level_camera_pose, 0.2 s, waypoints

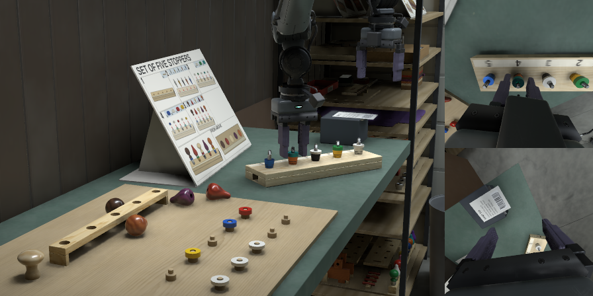R 413 238 1811, 0 100 0, 76 0 -65, 94. L 161 376 1534, 0 100 0, 96 0 29, 36. Base. Camera 439, 0 23 97, 100 1 0
R603559703500600500576500435094 L540594634500600500596500529036 B500500500

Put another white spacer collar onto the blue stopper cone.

L540591633500600499596500530036
